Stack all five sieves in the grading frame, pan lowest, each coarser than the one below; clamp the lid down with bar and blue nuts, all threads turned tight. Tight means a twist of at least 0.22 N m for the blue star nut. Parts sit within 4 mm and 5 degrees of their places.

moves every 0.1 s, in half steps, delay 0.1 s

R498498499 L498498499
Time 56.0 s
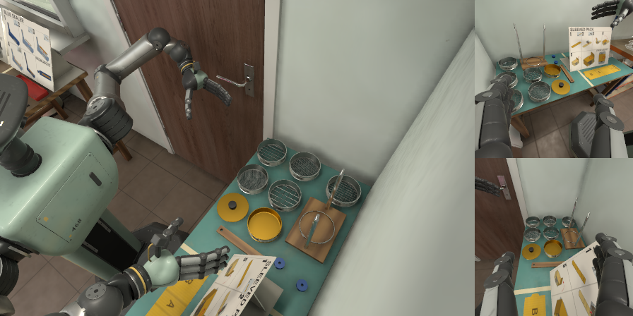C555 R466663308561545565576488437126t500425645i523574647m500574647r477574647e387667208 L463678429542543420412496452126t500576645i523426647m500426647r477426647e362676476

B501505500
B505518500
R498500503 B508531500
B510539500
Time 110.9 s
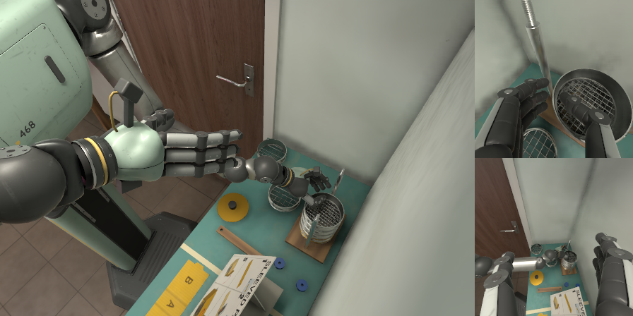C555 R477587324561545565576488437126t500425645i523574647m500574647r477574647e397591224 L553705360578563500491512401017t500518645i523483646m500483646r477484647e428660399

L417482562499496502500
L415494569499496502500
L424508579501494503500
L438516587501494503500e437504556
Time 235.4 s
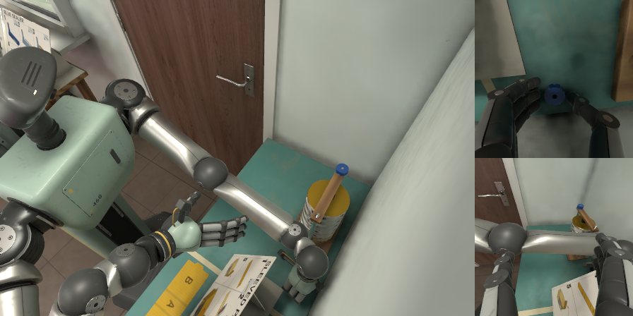C555 R477660324561545565576488437126t500425645i523574647m500574647r477574647e397663224 L534742299502600499573499568041t500530645i523472646m500471647r477472647e468677362

Lt500495500i500505500m500505500r500505500
Lt500499500i500501500m500501500r500501500
Lt500491498i500504499m500504499r500505499
Lt500481493i500509497m500510497r500510497
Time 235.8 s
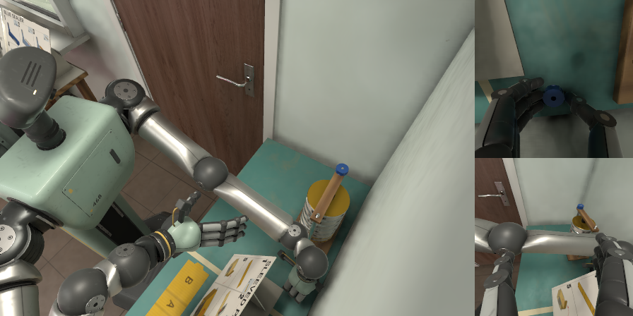C555 R477660324561545565576488437126t500425645i523574647m500574647r477574647e397663224 L535743299502600499573499568034t500526645i523475646m500475647r477477647e469677362

Lt500472488i500514496m500516495r500515495
Lt500476490m500517495
Li500508498m500523493r500509497
Lt500484494i500503500m500519496r500508498
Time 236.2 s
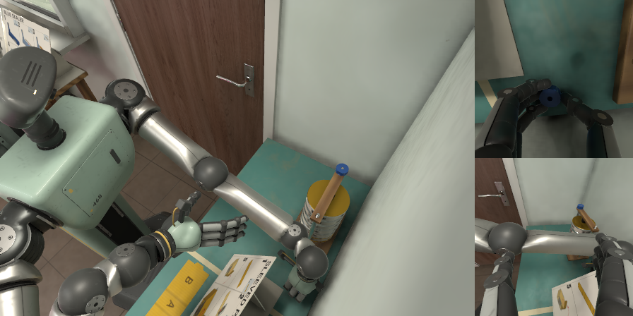C555 R477660324561545565576488437126t500425645i523574647m500574647r477574647e397663224 L535743299502600499573499568029t500518643i523488643m500472647r477484645e469677362

Lt500486495i500500501m500517496r500507498
Lt500488496i500498501m500516497r500505499
Lt500490497i500497501m500515497r500504499
Lt500493498i500496501m500513497r500502499
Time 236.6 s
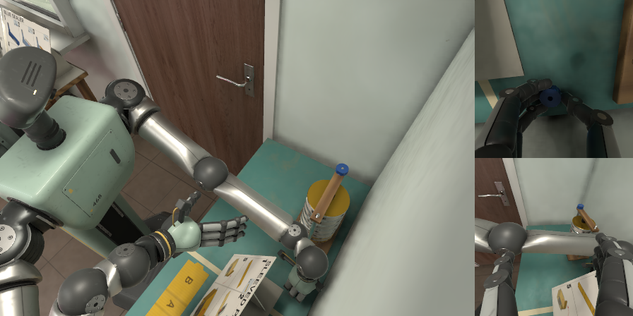C555 R477660324561545565576488437126t500425645i523574647m500574647r477574647e397663224 L535743299502600499573499568030t500519643i523488644m500472647r477484645e469677362

R499494502 L495496504t500494498i500496501m500512497r500501499
R498486503e500490500 L495488504t500495499m500511498e501480498
R498478503e500480500 L497476505t500495499i500497501m500514497r500500501e502468497
R498470503e500472500 L497466505m500515496e502460497
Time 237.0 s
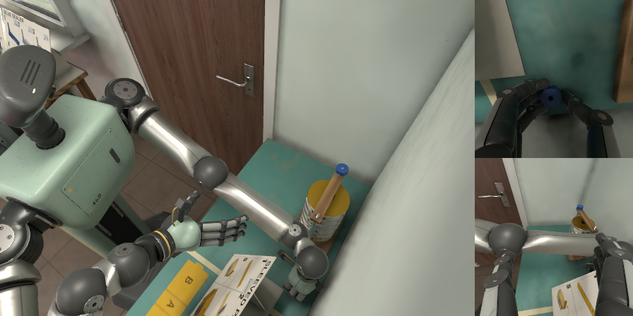C555 R477658324561545565576488437126t500425645i523574647m500574647r477574647e397662224 L535741299502600499573499568031t500521644i523484645m500473647r477484645e468676362

R498464503e500466500 L495462504t500493498i500500501r500501500e501458498
R498454503e502458501 L495452504t500493498m500510498e501452498
R498448503e502454501 L495446504t500494498i500500501e501448498
R498444503e504450500 L495442504t500496499i500499500m500509498r500499500e501450498
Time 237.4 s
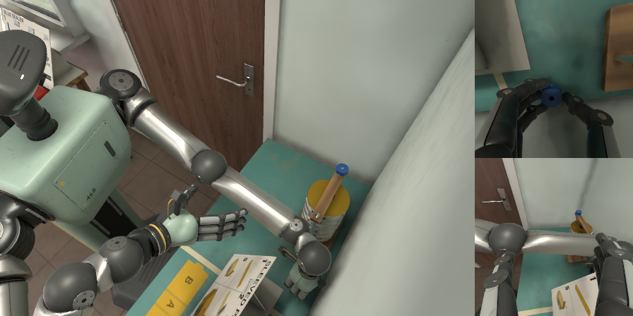C555 R477649324561545565576488437126t500425645i523574647m500574647r477574647e397654224 L535732299502600499573499568031t500522645i523483646m500473647r477484645e468668362

R499446502e504452500 L495444504t500497499i500498500m500509498e501450498
R498452503e502458501 L495452504r500498501e501448498
R498454503e502458501 L497454505t500497499m500508498e503448499
R498456503e502460501 L497454505m500510497e503448499
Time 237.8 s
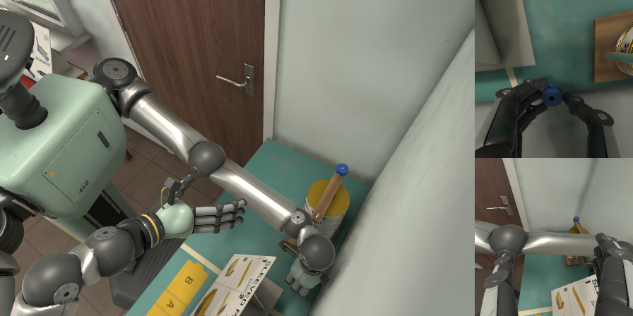C555 R477638324561545565576488437126t500425645i523574647m500574647r477574647e398644224 L534722299502600499573499568031t500523645i523482646m500474647r477483646e468659362

R498458503e500460500 L495456504t500495499r500501500e501450498
R498456503e500458500 L495454504i500501500m500510498e501448498
R498454503e502458501 L495452504t500493498e501448498
R498454503e502458501 L495452504e503448499
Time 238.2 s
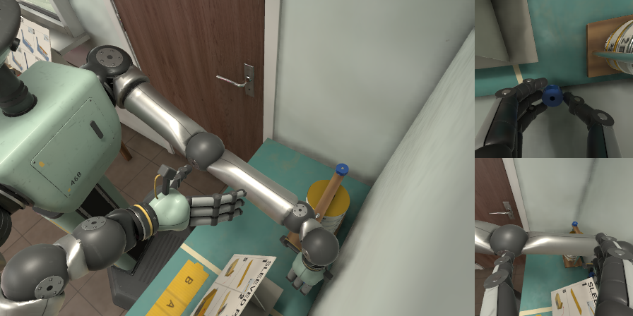C555 R477629324561545565576488437126t500425645i523574647m500574647r477574647e398634224 L535712299502600499573499568031t500523645i523482646m500475647r477483646e468649362

R498456503e502460501 L495456504m500510498e503450499
R499458502e500462500 L497458505t500494499m500509498e503452499
R498460503e500464500 L496460507t500495499e501454498
R498458503e502460501 L496456507e501450498
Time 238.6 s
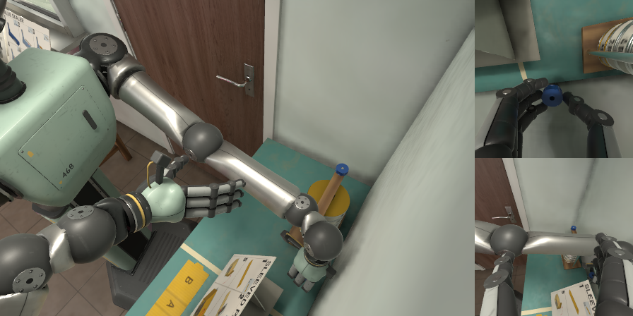C555 R477619324561545565576488437126t500425645i523574647m500574647r477574647e398625224 L535703299502600499573499568031t500523645i523482646m500474647r477484646e469640362

R498456503e502458501 L495452504t500496499i500499500m500508498r500499500e501446498
R498456503e502458501 L495452504t500497499e501448498
R498456503e502460501 L495456504m500507498e501450498
R498456503e502460501 L494456506i500499500e503450499
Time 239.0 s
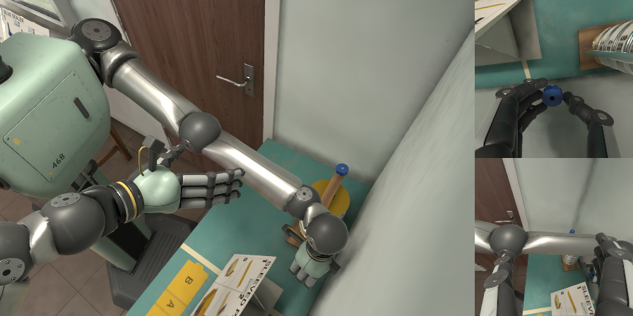C555 R477610324561545565576488437126t500425645i523574647m500574647r477574647e398616224 L535693299502600499573499568031t500523645i523482646m500474647r477483646e468630362

R500456504e502460501 L494454506m500508498e503450499
R500454504e502458501 L497452505t500495499e503448499
R498458503e500460500 L495458504t500494499i500501500m500509498r500501500e502450497
R496460503e500464500 L494458506t500493498e501452498
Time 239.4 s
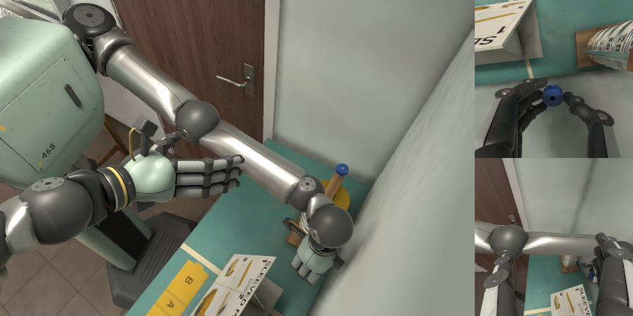C555 R477601324561545565576488437126t500425645i523574647m500574647r477574647e398606224 L535684299502600499573499568031t500524645i523481646m500475647r477483646e468621362

R498458503e500462500 L494456506e501450498
R498454503e502458501 L495454504t500495498m500508498e504446497
R498458503e502462501 L494458506t500496499i500499500m500507498r500499500e504450497
R498466503e500466500 L496462507t500497499e501452498
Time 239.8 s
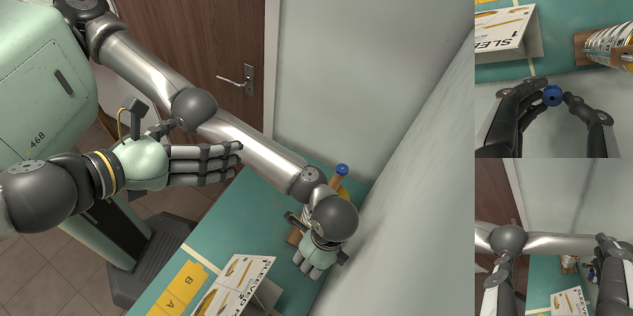C555 R477592324561545565576488437126t500425645i523574647m500574647r477574647e398597224 L535676299502600499573499568031t500523645i523482646m500475647r477484646e468612362

R498472503e496472500 L496472507e502452497
R498482503e497482501 L495482504t500496499m500509498e502464497
L494490506t500493498i500501500r500501500e502482497
Lt500492498i500502500m500510498
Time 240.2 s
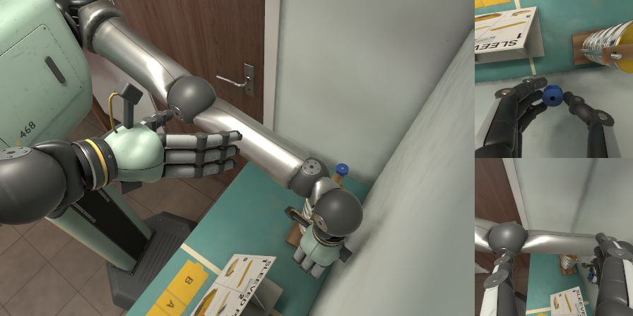C555 R477587324561545565576488437126t500425645i523574647m500574647r477574647e397591224 L535671299502600499573499568031t500524645i523481646m500475647r477483646e468604362

hold
Lt500493498i500501500m500509498
Lt500495499i500499500m500508498
R497496505 L494494506500498500500t500497499r500499500
L496494511500488500500t500498499i500498500m500507498
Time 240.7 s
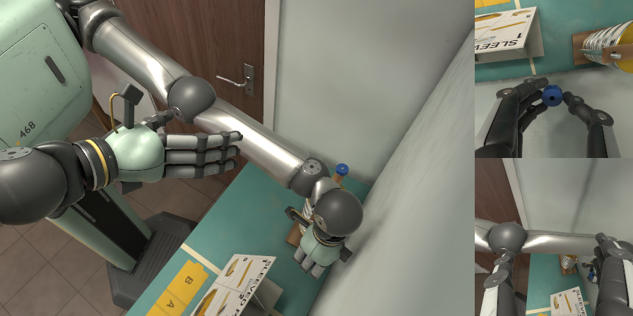C555 R477587324561545565576488437126t500425645i523574647m500574647r477574647e397591224 L535671299502600499573499568031t500523645i523482646m500474647r477484646e468604362

L496494519500476500500r500498500
L497494530498462499500t500497499m500508498r500499500
L497492537497450501500t500494498i500501500m500508498r500501500
L498492540499446502500t500490497i500503499m500510497r500503499
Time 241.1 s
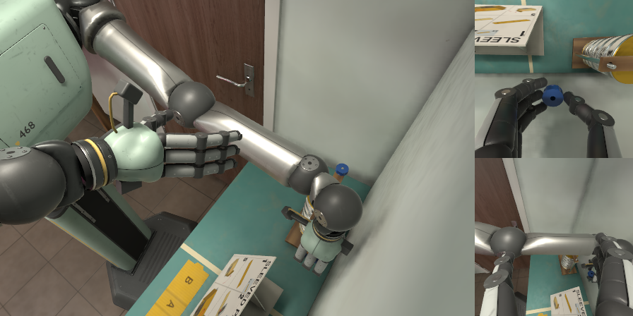C555 R477587324561545565576488437126t500425645i523574647m500574647r477574647e397591224 L535670302503600499560499580032t500524645i523481646m500475647r477482646e467611364

L499490538500442500500t500489497
L499492538500442500500m500511497
L501492539500442500500t500492498i500501500
L501492539500442500500t500493498m500510498
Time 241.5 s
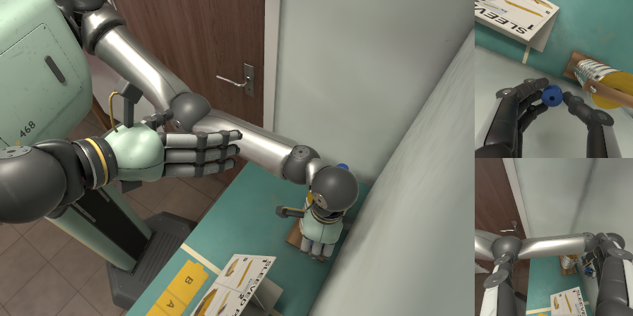C555 R477587324561545565576488437126t500425645i523574647m500574647r477574647e397591224 L535669310503600499522501598030t500522645i523483645m500474647r477484645e464621367

L500492537497444501500t500494498i500499500m500509498r500500501
L502492538497442501500t500495498r500499500
L501492539500440500500t500496499i500498501m500509498
L500490537500444500500r500499500
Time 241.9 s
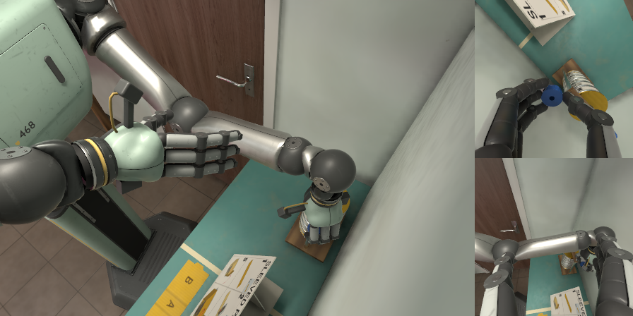C555 R477587324561545565576488437126t500425645i523574647m500574647r477574647e397591224 L536667318503600498477503597031t500522645i523483645m500474647r477484646e462627371

L500494537500444500500t500495499m500511497
L501494535500442500500i500501500r500501500
L500496532499442502500i500501500
L501496531499442502500m500508498r500501500
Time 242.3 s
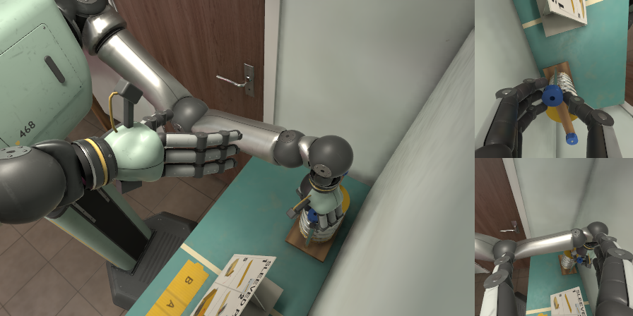C555 R477587324561545565576488437126t500425645i523574647m500574647r477574647e397591224 L536666325503600499439503579031t500523645i523482646m500475647r477483646e461631375

L501498528500442500500r500499500
L499498527500442500500t500495499i500499500
L500502525500442500500t500496499
L501506526498442499500m500507498
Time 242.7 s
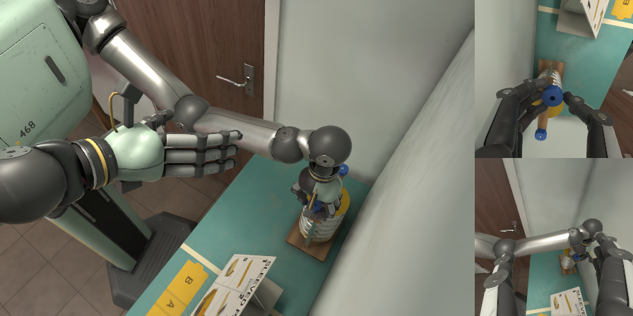C555 R477587324561545565576488437126t500425645i523574647m500574647r477574647e397591224 L536666330503600499411503545031t500523645i523482646m500475647r477484646e462633379

L501510531498442499500m500508498
L499516527500444500500t500495499m500509498
R498498503 L498520520500444500500
L499520513498454499500
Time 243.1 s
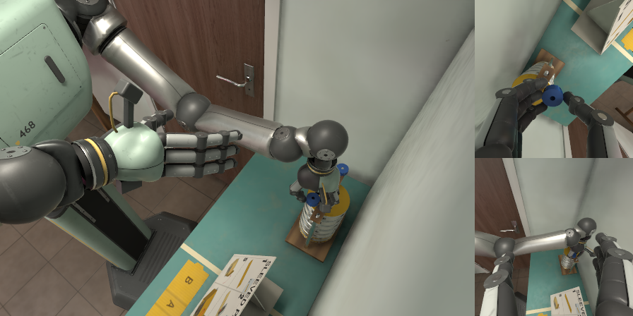C555 R477587324561545565576488437126t500425645i523574647m500574647r477574647e397591224 L537669335504600500400504503031t500523645i523481646m500475647r477483646e462635383

L499516506498466499500m500508498
L496508503500482500500
hold
L498498503
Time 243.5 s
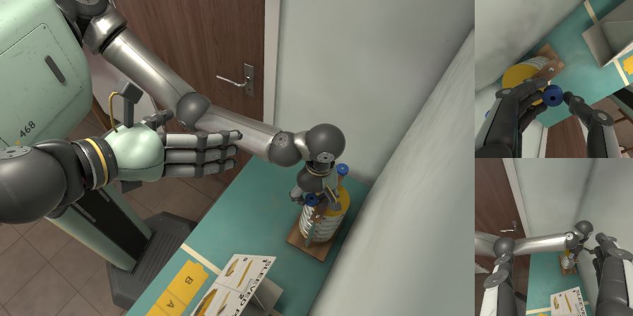C555 R477587324561545565576488437126t500425645i523574647m500574647r477574647e397591224 L537672337504600500403504477031t500524645i523481646m500475647r477483646e462635384

Lm500507498
hold
L499498502
L499498497t500496499m500507499
L503498486499500502500
L509498475501500503500
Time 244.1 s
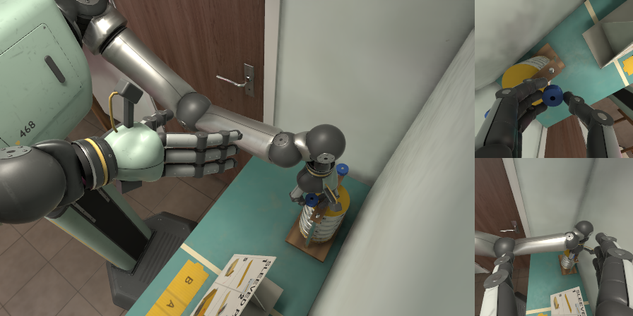C555 R477587324561545565576488437126t500425645i523574647m500574647r477574647e397591224 L537672336504600500403504477031t500524645i523481646m500475647r477483646e462635383

L513496468501500503500
L512498470501502503500i500499500r500499500
L508502477t500497499
L502504488500500500500m500506498
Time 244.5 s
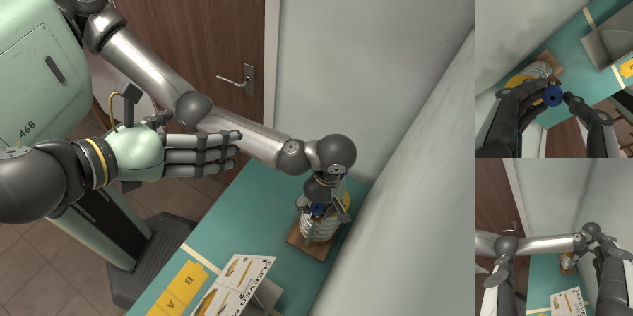C555 R477587324561545565576488437126t500425645i523574647m500574647r477574647e397591224 L540673330501600501403502477031t500524645i523481646m500475647r477483646e465628376

Lm500507498
Lt500495498i500501500m500508498r500501500
L498498503t500493498m500509498
Lt500492498i500502500r500502500
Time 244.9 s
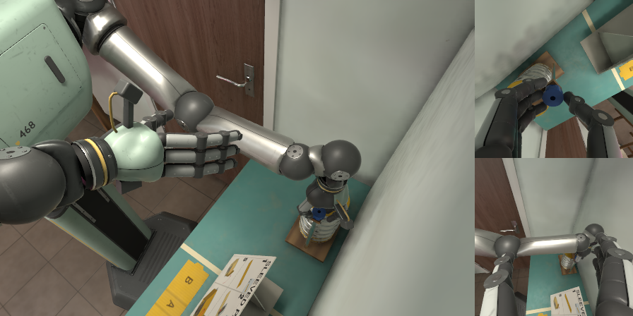C555 R477587324561545565576488437126t500425645i523574647m500574647r477574647e397591224 L541673328501600501403501477031t500524645i523481646m500475647r477482646e465626374

hold
Lt500493498m500508498
Lt500495499r500499500
L500498504t500497499i500499500m500507498
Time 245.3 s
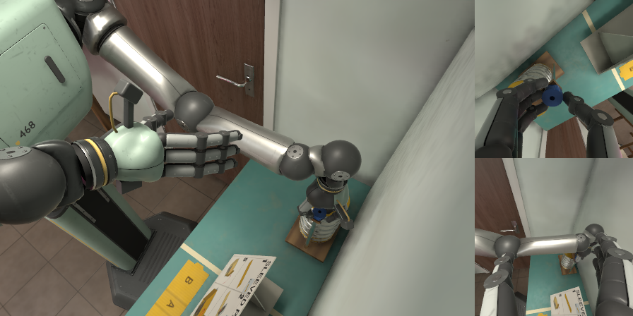C555 R477587324561545565576488437126t500425645i523574647m500574647r477574647e397591224 L541673328501600501403502477031t500523645i523482646m500475647r477484646e465626374

Li500498500
Lt500498499m500506498r500498500
Lt500497499m500507498r500499500
L498498503t500494499i500501500m500508498r500501500
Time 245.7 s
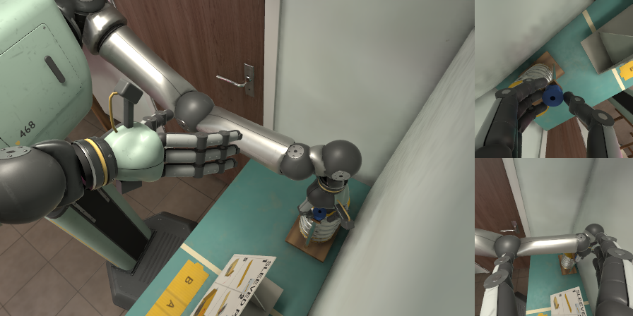C555 R477587324561545565576488437126t500425645i523574647m500574647r477574647e397591224 L541673328501600501403502477031t500524645i523481646m500475647r477482646e465626374

Lt500491498i500502500m500509498r500502500
L498500503t500489496i500503499m500510497r500503499
L497504505t500491497m500509498r500502500
L494506506503500499500t500494498i500501500m500509498r500501500
